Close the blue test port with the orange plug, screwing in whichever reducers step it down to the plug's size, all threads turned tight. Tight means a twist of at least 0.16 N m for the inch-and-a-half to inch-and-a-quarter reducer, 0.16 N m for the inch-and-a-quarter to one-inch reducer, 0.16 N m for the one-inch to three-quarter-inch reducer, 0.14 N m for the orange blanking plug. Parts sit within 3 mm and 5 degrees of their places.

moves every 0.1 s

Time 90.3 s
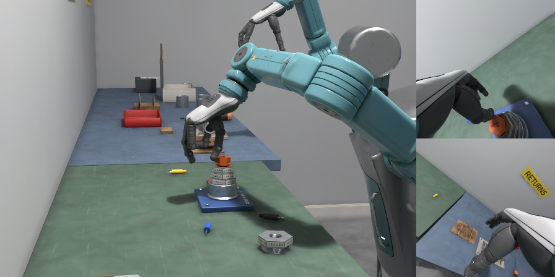C512 R541521693500600500400500505096t515488623i521606624m504606625e594531722 L497571556500600500591500541016t511473623i515427625m506457574e555528501

L514501516t508502501
L520501506t506506502
L521501497t502510502
L516501488t498511502
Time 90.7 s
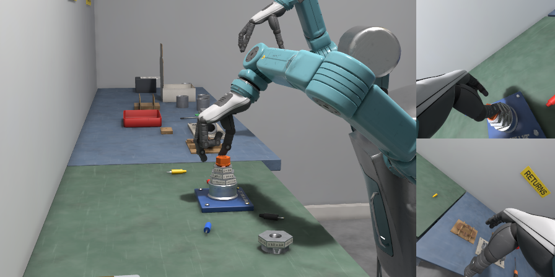C512 R541521693500600500400500505096t515488623i521606624m504606625e595531722 L504571558499600500591501541017t524474624i515427625m506457574e556527501

L508501481t494511501e511502484
L496501479t493507501e509503486
L487501483t492500500
L481501492t492494500
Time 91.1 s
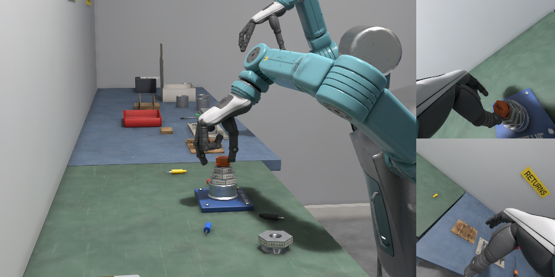C512 R541521693500600500400500505096t515488623i521606624m504606625e595531722 L503572551500600500591500541034t514491625i515427625m506457574e559529496

L479501501t495489499
L483501511t501487499
L491501518t506487500
L502501521t510493500
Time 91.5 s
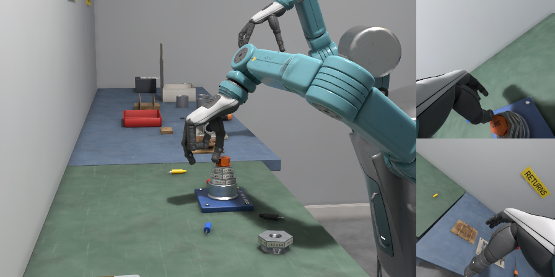C512 R541521693500600500400500505096t515488623i521606624m504606625e594531722 L497572555500600500591500541016t508473623i515427625m506457574e556529500

L512501518t510499501
L519501510t508505501
L521501500t505510502
L517501489t500513502e511498488
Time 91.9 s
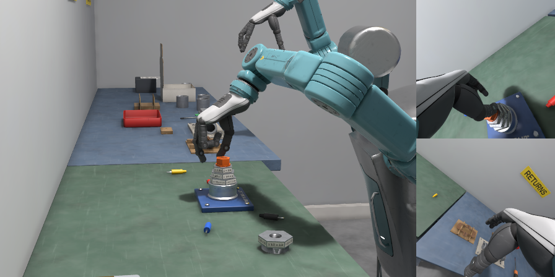C512 R541521693500600500400500505096t515488623i521606624m504606625e595531722 L503572559499600500591501541013t522470623i515427625m506457574e556528501

L510501482t495513502
L500502479t493510502
L492501480t492503501
L496501485t492496500
